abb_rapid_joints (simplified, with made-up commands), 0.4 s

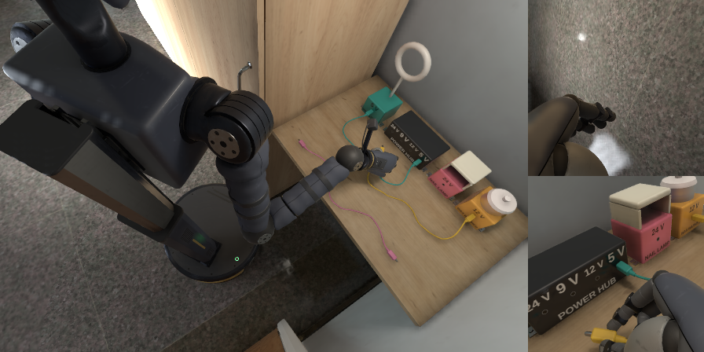R joints -18 11 39 118 4 -56 78, 392 -548 891, 69 2 -72, 2 -100 -1, 2, tips 15 36 125, 16 60 126, 6 45 64, -10 43 57, -22 42 51. L joints -26 25 -32 103 -14 -96 77, 119 276 640, -63 11 -77, -56 -76 35, 96, tips 15 12 123, 21 -106 124, 4 -106 125, -13 -107 122, -28 -104 102. Torso joints 750. Base. Camera -152 -387 1648, 36 18 -92, 44 -90 0
T_ROB_R: MoveAbsJ [-18.3,10.7,38.6,118.1,3.8,-56.4,78.1], v10, fine, tool0;
T_ROB_R: g_MoveTo 1.6;
T_ROB_R: Set_thumb [15.0,35.5,124.8];
T_ROB_R: Set_index [15.8,59.6,126.1];
T_ROB_R: Set_middle [6.5,44.7,63.7];
T_ROB_R: Set_ring [-10.4,42.5,56.6];
T_ROB_R: Set_little [-21.8,41.8,51.2];
T_ROB_L: MoveAbsJ [-26.2,24.9,-32.0,102.9,-14.0,-96.5,76.7], v10, fine, tool0;
T_ROB_L: g_MoveTo 96.0;
T_ROB_L: Set_thumb [15.1,12.0,123.1];
T_ROB_L: Set_index [21.1,-105.7,124.2];
T_ROB_L: Set_middle [4.0,-106.2,125.3];
T_ROB_L: Set_ring [-12.5,-106.9,121.5];
T_ROB_L: Set_little [-28.1,-104.4,102.2];
Set_torso [750.2];
Set_base [0.0,0.0,0.0];

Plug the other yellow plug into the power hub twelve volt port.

T_ROB_R: MoveAbsJ [-10.1,11.4,32.6,113.7,-21.6,-69.5,102.4], v100, fine, tool0;
T_ROB_R: g_MoveTo 0.0;
T_ROB_R: Set_thumb [16.0,41.5,122.8];
T_ROB_R: Set_index [16.7,54.7,124.1];
T_ROB_R: Set_middle [6.5,43.6,67.4];
T_ROB_R: Set_ring [-10.4,41.5,59.7];
T_ROB_R: Set_little [-20.7,40.5,54.3];
T_ROB_L: MoveAbsJ [-26.2,24.9,-32.0,103.0,-14.0,-96.6,76.7], v10, fine, tool0;
